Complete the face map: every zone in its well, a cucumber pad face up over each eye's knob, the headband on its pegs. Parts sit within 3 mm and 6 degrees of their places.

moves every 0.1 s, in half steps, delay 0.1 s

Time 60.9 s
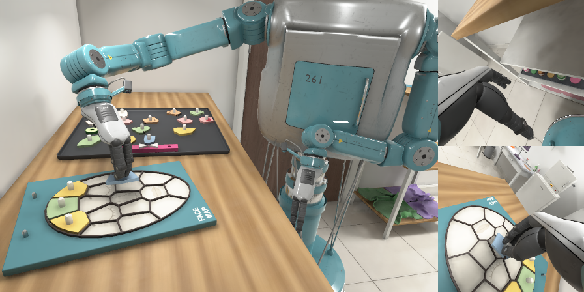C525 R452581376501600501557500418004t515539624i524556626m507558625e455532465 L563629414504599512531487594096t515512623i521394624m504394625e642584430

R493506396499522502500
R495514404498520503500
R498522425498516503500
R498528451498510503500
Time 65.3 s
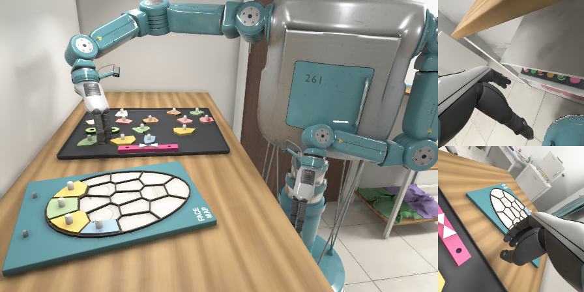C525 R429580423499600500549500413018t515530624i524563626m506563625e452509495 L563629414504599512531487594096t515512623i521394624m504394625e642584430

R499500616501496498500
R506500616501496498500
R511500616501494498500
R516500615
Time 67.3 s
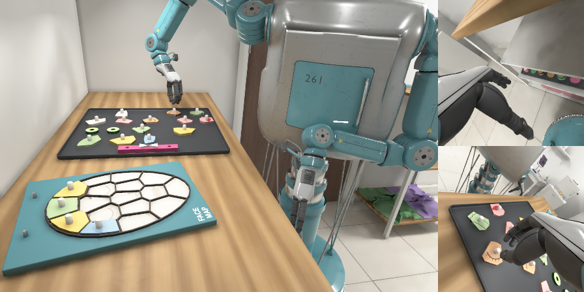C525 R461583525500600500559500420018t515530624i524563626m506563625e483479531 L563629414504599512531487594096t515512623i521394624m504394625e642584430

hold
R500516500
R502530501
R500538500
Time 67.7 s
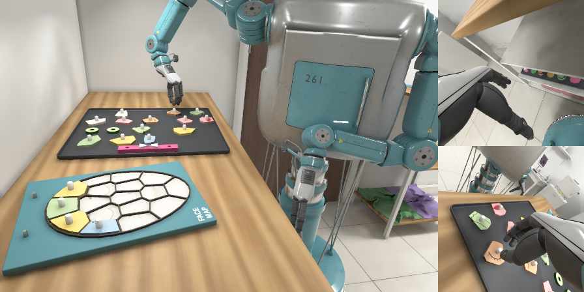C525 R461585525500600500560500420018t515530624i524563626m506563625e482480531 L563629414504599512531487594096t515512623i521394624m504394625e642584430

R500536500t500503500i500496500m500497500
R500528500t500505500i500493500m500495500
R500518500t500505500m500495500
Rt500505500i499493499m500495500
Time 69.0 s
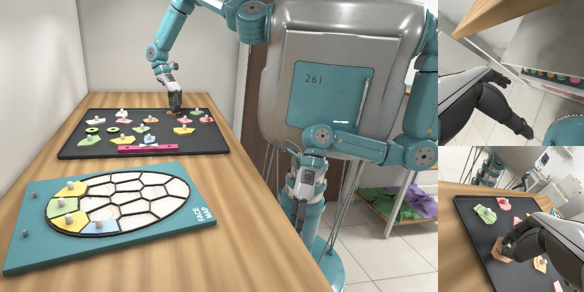C525 R461592525500600500559500420004t515537624i525555626m506556625e479485531 L563629414504599512531487594096t515512623i521394624m504394625e642584430

R497444457500516500500t501505498i499497498
R496450428500526500500t501505498
R495468404498534499500
R492486390498538499500t501506498i499496499e508476491
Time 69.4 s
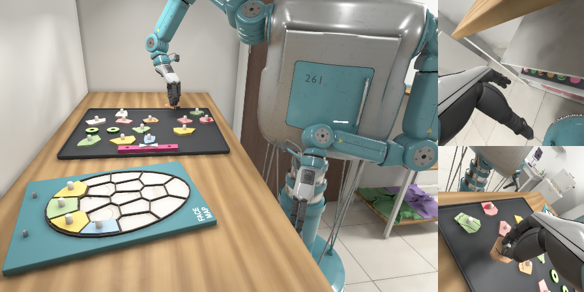C525 R460582517500600501551501414004t515536624i524555625m506556625e483476529 L563629414504599512531487594096t515512623i521394624m504394625e642584430

R493496386500540500500t501507498
R493500386499542502500m500497499
R493500386497542501500
R493500386497542501500
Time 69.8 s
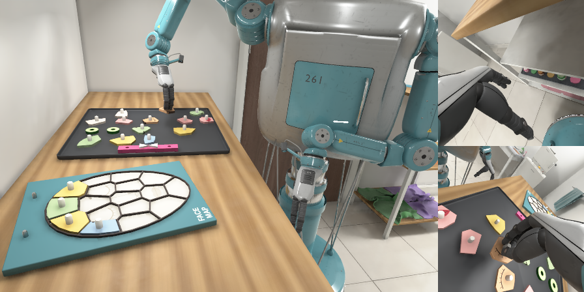C525 R459581493500600501525501403004t515537624i525555626m506556625e483471526 L563629414504599512531487594096t515512623i521394624m504394625e642584430

R493500386499540502500
R494500384499540502500
R493500386498542499500
R491500385497542501500
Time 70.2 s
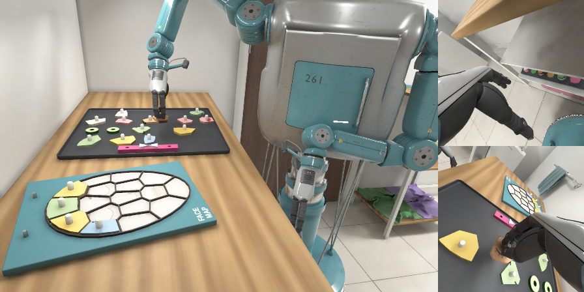C525 R457580469500600501495501400004t515537624i525554626m506556625e479472523 L563629414504599512531487594096t515512623i521394624m504394625e642584430

R489500384499542502500
R490500382499540502500
R492500383499540502500
R491498385499542502500
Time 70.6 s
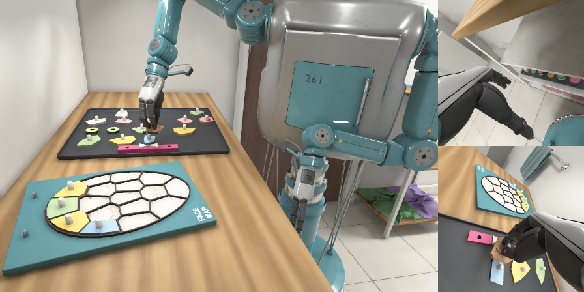C525 R456581445500600501466501406004t515537624i525554626m506556625e469480518 L563629414504599512531487594096t515512623i521394624m504394625e642584430

R491498385497542501500
R490500382497542501500
R492500383499542502500
R491498385499540502500
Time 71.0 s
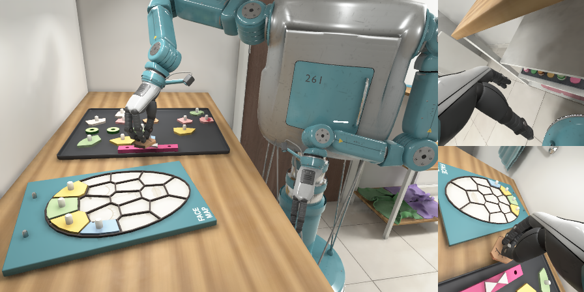C525 R454581421501600500440500420004t515537624i525554626m506556625e456499505 L563629414504599512531487594096t515512623i521394624m504394625e642584430

R491498385499540502500
R493500386500542500500
R493500386502542501500
R493500386501540503500
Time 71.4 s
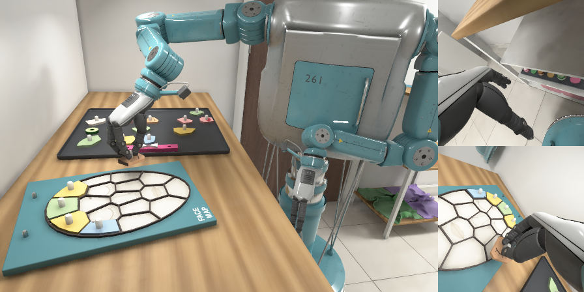C525 R452580397501600500419501441004t515537624i525554626m506556625e451521482 L563629414504599512531487594096t515512623i521394624m504394625e642584430

R491502385501540503500
R492506390499540502500
R492512397499538502500
R493522419501530503500
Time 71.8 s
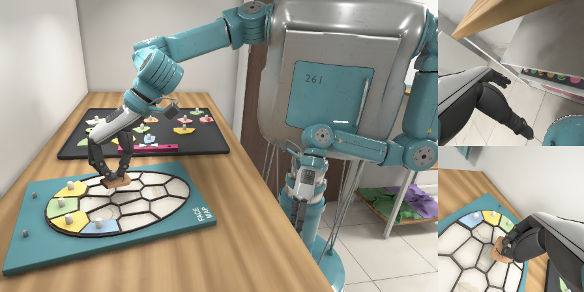C525 R451581374501600500405501467004t515537624i525554626m506556625e458534454 L563629414504599512531487594096t515512623i521394624m504394625e642584430

R495530449501518503500
R495526475498508503500
R495514492t501506499
R498506499499500502500t501505499m500498499
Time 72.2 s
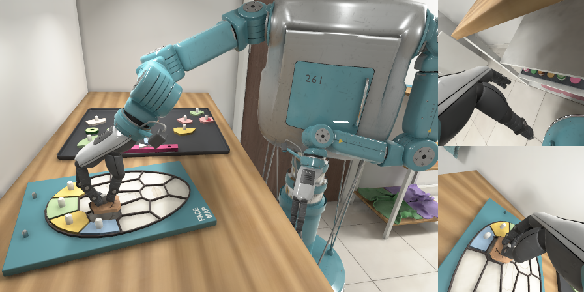C525 R450585362501600500402501482004t515537624i525554626m506556625e466537439 L563629414504599512531487594096t515512623i521394624m504394625e642584430

hold
hold
hold
R497504501
R497508501500498500500
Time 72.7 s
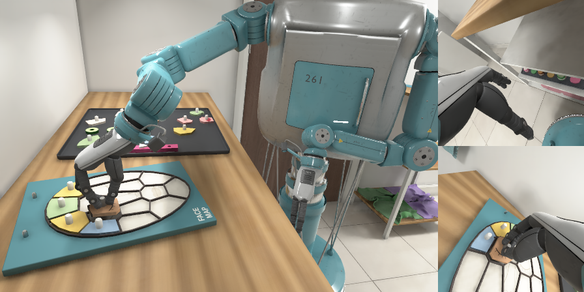C525 R450586361500600500402500482004t515536625i525554626m507556625e466538439 L563629414504599512531487594096t515512623i521394624m504394625e642584430

R497512501
R497512501
R500512500
R500510500
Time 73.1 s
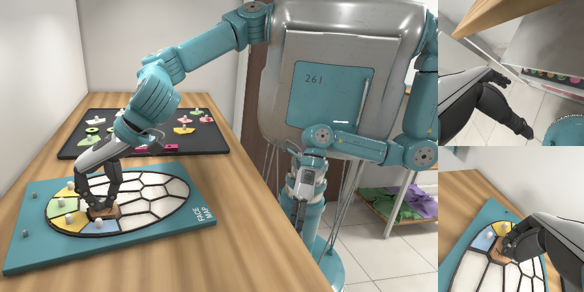C525 R449588362500600500402500482004t515536625i525554626m507556625e466539440 L563629414504599512531487594096t515512623i521394624m504394625e642584430

R500506500
hold
hold
hold
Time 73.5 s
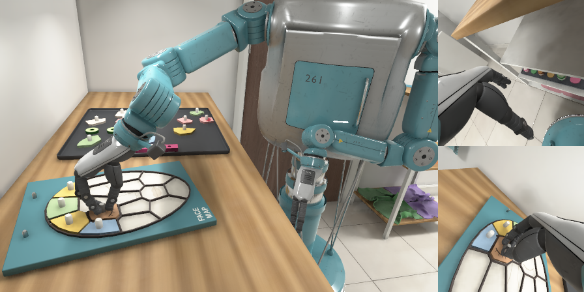C525 R449590361500600500402500482004t515536625i525554626m507556625e467539440 L563629414504599512531487594096t515512623i521394624m504394625e642584430

hold
Rt501503499i499498499m500499499
R500498500t500501500i500499500m500499500
Rt500499500i500501500m500501500e496492500
R500498500t500498500i500502500m500502500
R500498500t500498500i500503500m500503500
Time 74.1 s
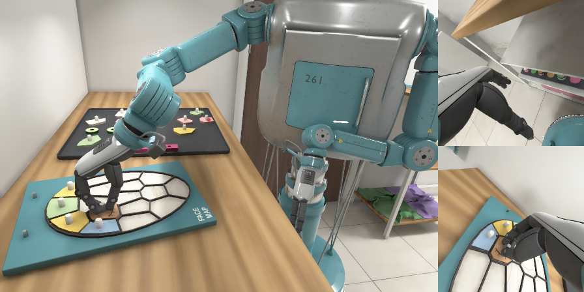C525 R449589362500600500402500482006t515535625i525555626m507557625e466539440 L563629414504599512531487594096t515512623i521394624m504394625e642584430

R500494500t500497500i500503500m500503500
R500474500t500495500i500507500m500505500
R497456505500498500500t500497500i499506500
R485456531500484500500
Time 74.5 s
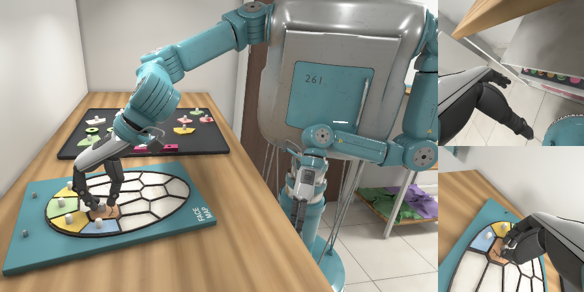C525 R449586362500600500402500481015t515531625i525561626m507561625e466537440 L563629414504599512531487594096t515512623i521394624m504394625e642584430

R469468563500470500500
R457484589500458500500
R456494602501452498500
R460498607501450498500
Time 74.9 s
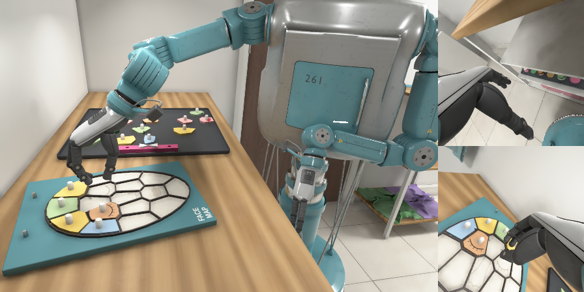C525 R443580375500600499409499459018t515531625i524564626m507563625e457533455 L563629414504599512531487594096t515512623i521394624m504394625e642584430

R464498608500450500500
R467500610500448500500
R471500612501448498500
R477500614501448498500
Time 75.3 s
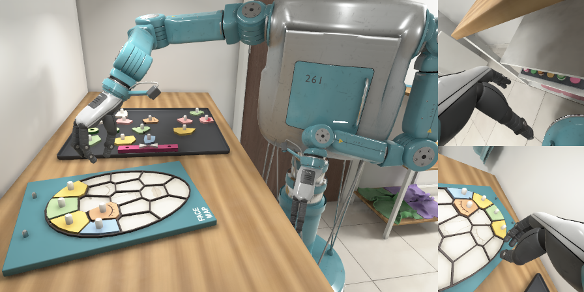C525 R436580398499600500430500429018t515531625i524564626m507563625e451519485 L563629414504599512531487594096t515512623i521394624m504394625e642584430

R482500610501448498500
R488500597501456498500e527424565
R490500582500464500500e526436545
R494500572500466500500e522446529
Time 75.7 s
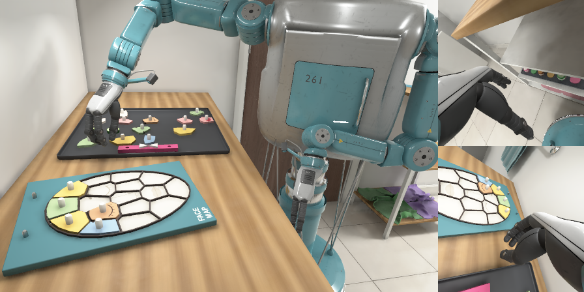C525 R433580420500600500458500409018t515531625i524564626m507563625e455499503 L563629414504599512531487594096t515512623i521394624m504394625e642584430

R495500571500468500500e521464530
R497500567500470500500e522494543
R500500567500470500500e524516551
R504502574503464499500
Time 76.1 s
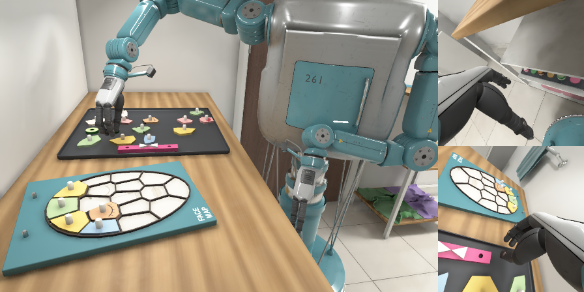C525 R432580434500600500479500402018t515531625i524564626m507563625e460492511 L563629414504599512531487594096t515512623i521394624m504394625e642584430

R510500592503456499500
R516500608500448500500
R520500613498446499500
R523504608500450500500
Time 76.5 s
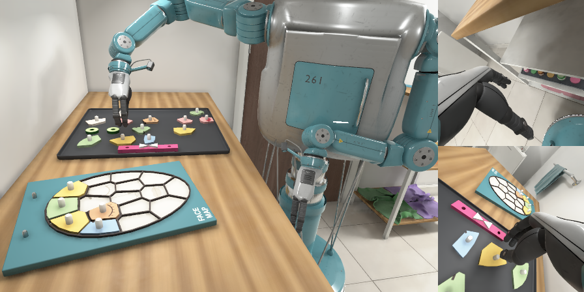C525 R434580454499600500511500401018t515531625i524564626m507563625e468497524 L563629414504599512531487594096t515512623i521394624m504394625e642584430

R526506600501454498500
R523510586503460499500
R518516561503470499500
R509516537503482499500
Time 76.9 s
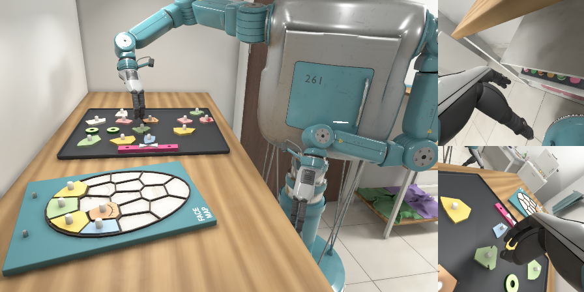C525 R439581473500600499540499408018t515531625i524564626m507563625e475501532 L563629414504599512531487594096t515512623i521394624m504394625e642584430

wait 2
R500500500
hold
R500502500
R502514501
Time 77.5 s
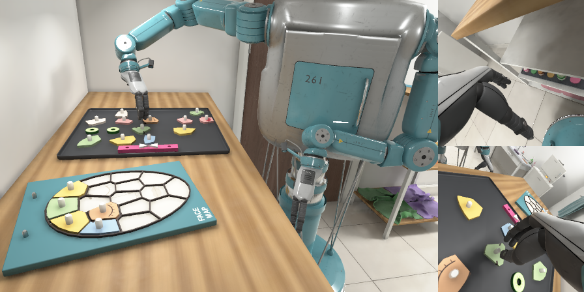C525 R440583476500600500545500411018t515531625i524564626m507563625e476502533 L563629414504599512531487594096t515512623i521394624m504394625e642584430

R502530501
R502538501
R502538501t500505500i500496500m500498500
R502528501t500507500i500493500m500495500
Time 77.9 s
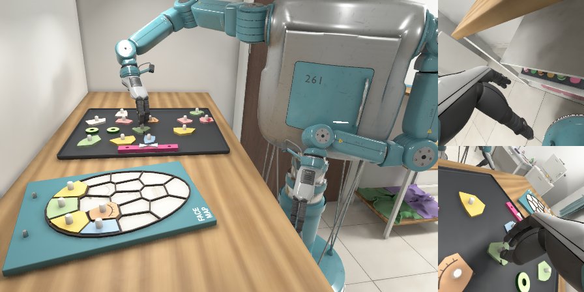C525 R441588477500600500545500411018t515531625i524564626m507563625e475504532 L563629414504599512531487594096t515512623i521394624m504394625e642584430

R500520500t500507500m500495500
Rt500506500i500493500m500495500
R500504500t500502500i500493500m500495500
Rt500503499i500497499m500499500
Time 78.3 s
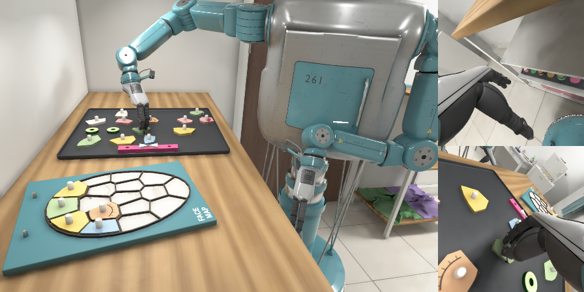C525 R441592477500600500545500411006t515536625i524557626m507558626e474506531 L563629414504599512531487594096t515512623i521394624m504394625e642584430

Rt501508497i499497498m499498498
Rt501510497m499498498
Rt501511497i499496497m500495498
Ri499495498
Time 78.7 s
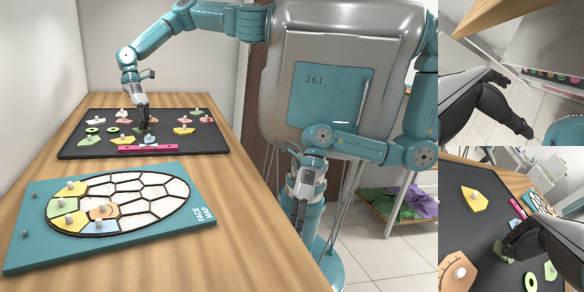C525 R441592477500600500545500411004t515537625i524555627m506557625e474506531 L563629414504599512531487594096t515512623i521394624m504394625e642584430

R500494500
R501476498
R501456484499502502500
R501444458499504502500
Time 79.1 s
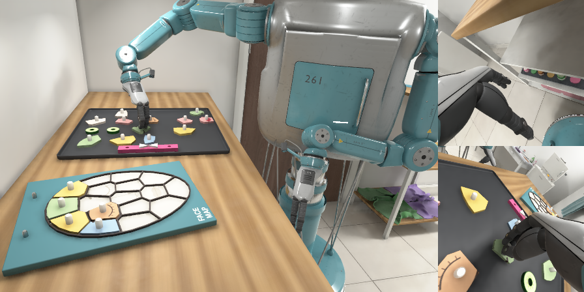C525 R441592477500600500545500411003t515538625i524555626m507558626e474505532 L563629414504599512531487594096t515512623i521394624m504394625e642584430

R501448429500508500500
R501466403500510500500
R503484388500512500500
R502496382498512499500
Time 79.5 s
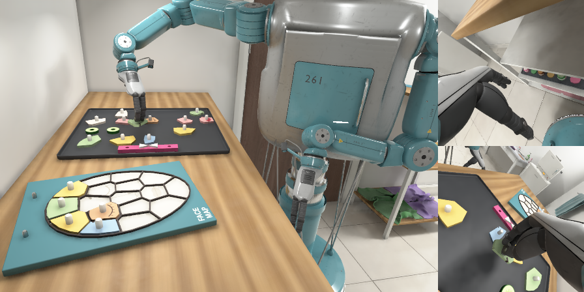C525 R441581463500600500540500408003t515538625i524555626m507557626e472501529 L563629414504599512531487594096t515512623i521394624m504394625e642584430

R502500382498514499500
R502500382500514500500
R502498382499512502500
R502498382499512502500
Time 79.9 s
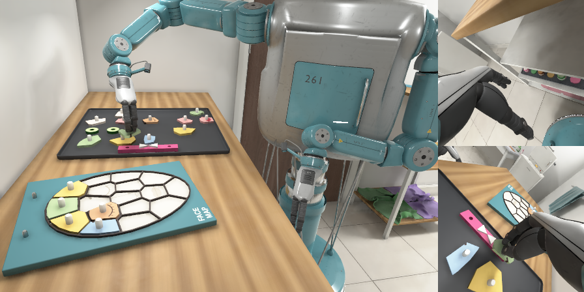C525 R441580442500600500533500405003t515538625i524555626m507557626e462502517 L563629414504599512531487594096t515512623i521394624m504394625e642584430

R501500384498514499500
R501500384498514499500
R504500383499512502500
R504498383499512502500
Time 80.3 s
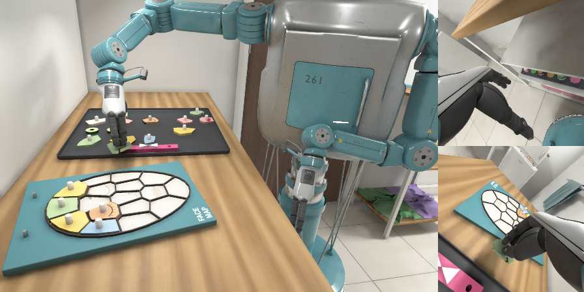C525 R441580414501600500523500403003t515538625i524555626m507557626e454508500 L563629414504599512531487594096t515512623i521394624m504394625e642584430

R502498382499514502500
R501500384500514500500e491528404
R502504387500512500500
R500510393499512502500
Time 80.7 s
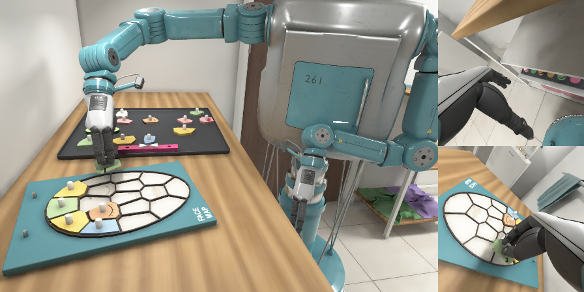C525 R442580393500600500515500401003t515538625i524555626m507557626e450516481 L563629414504599512531487594096t515512623i521394624m504394625e642584430

R500520415499510502500
R500528445499506502500
R500528474499504502500
R499516490
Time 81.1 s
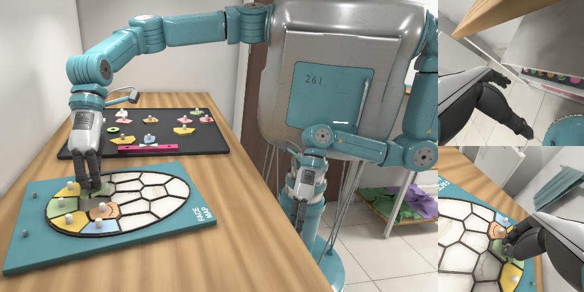C525 R442584371500600500507500400003t515538625i524555626m507557626e452520464 L563629414504599512531487594096t515512623i521394624m504394625e642584430

hold
hold
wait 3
R501500503
hold
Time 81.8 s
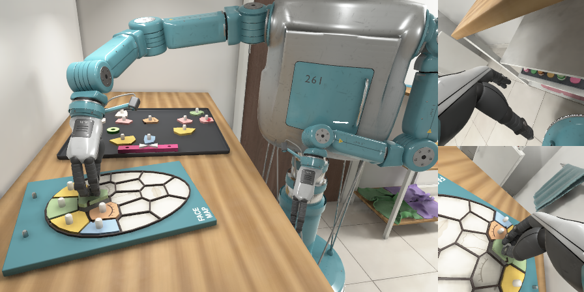C525 R442586370499600500506500400003t515538625i524555626m507557626e452521462 L563629414504599512531487594096t515512623i521394624m504394625e642584430

hold
R500500500
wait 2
R500502500
R501506498
R501510498t502509497m499494497
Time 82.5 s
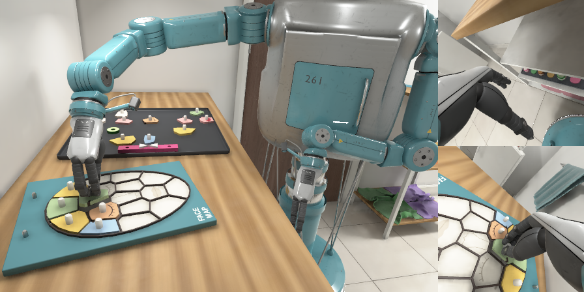C525 R442586370499600500506500400003t515538625i524555626m507557626e452521463 L563629414504599512531487594096t515512623i521394624m504394625e642584430

R500512500
R502512501
R502512501
R501510498
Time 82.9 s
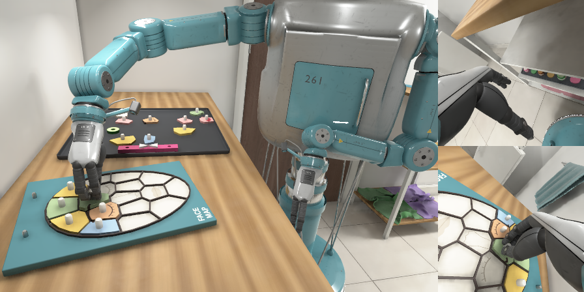C525 R442589370500600500506500400003t516538625i524555626m506557625e452522462 L563629414504599512531487594096t515512623i521394624m504394625e642584430

hold
hold
hold
Rt500505499i499497499m500497499
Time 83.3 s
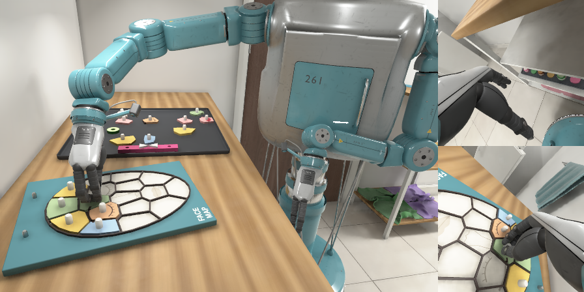C525 R442590370500600500506500400003t516538625i524555626m506557625e452523462 L563629414504599512531487594096t515512623i521394624m504394625e642584430

R500498500t500501500i500499500m500499500
Rt500499500i500501500m500501500
Rt500499500i500502500m500502500
R500498500t500498500i500503500m500502500
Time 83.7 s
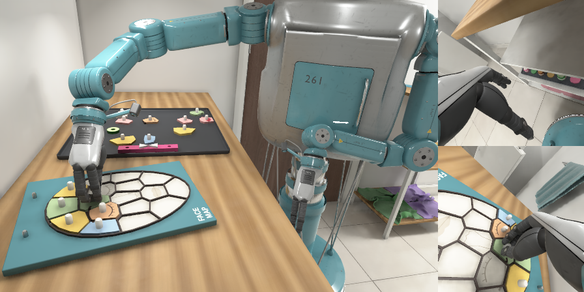C525 R442590370500600500506500400005t515536625i525556626m506558625e452523462 L563629414504599512531487594096t515512623i521394624m504394625e642584430

R500494500t500497500i500503500m500503500
R500476500t500494499i499508499m500507499
R500456507i499506499m500505499
R500454540500498500500m500502500
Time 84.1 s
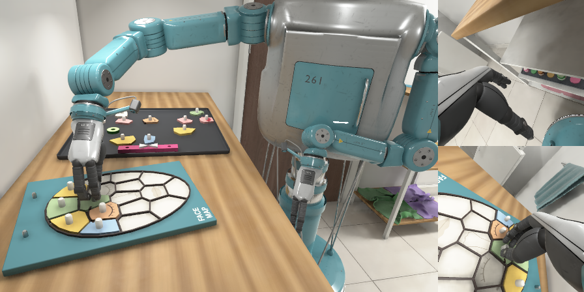C525 R442586370499600500506500400015t515533625i524561626m506563625e452522462 L563629414504599512531487594096t515512623i521394624m504394625e642584430

R498466577501494498500i500501500
R499482602501492498500
R501494610501492498500
R501500613500492500500
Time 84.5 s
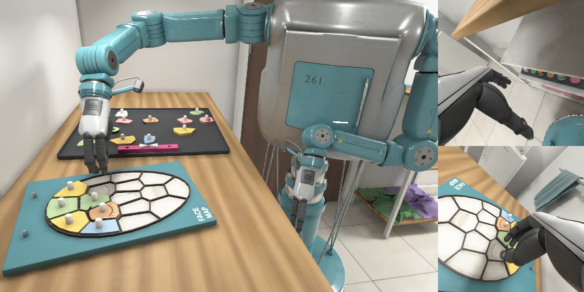C525 R442580387500600500510500401018t515530624i524564625m506564625e450517476 L563629414504599512531487594096t515512623i521394624m504394625e642584430

R500500612500492500500
R500500612501492498500
R500500612501492498500
R501500610501492498500e530466583
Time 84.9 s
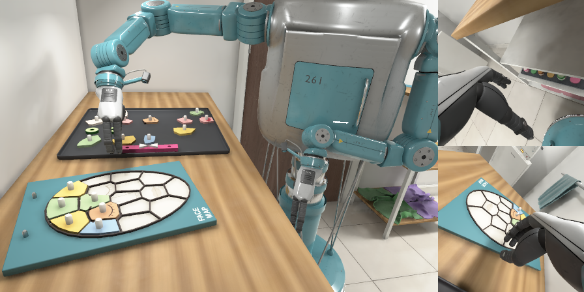C525 R442580410500600500516500401018t515530624i524564625m506564625e453510497 L563629414504599512531487594096t515512623i521394624m504394625e642584430

R500502612501492498500
R501500610501492498500
R501502613500492500500
R500500612500492500500
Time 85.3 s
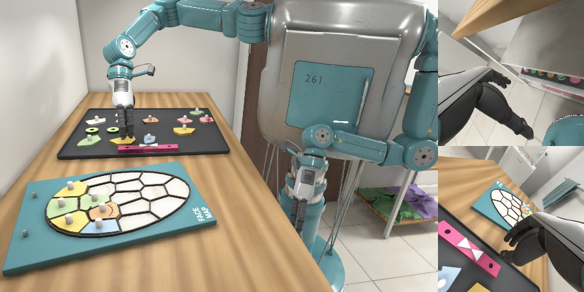C525 R443580433500600500521500402018t515530624i524564625m506564625e460503513 L563629414504599512531487594096t515512623i521394624m504394625e642584430

R500500612501492498500
R500500612503492499500
R500502612502492501500
R500502612500492500500
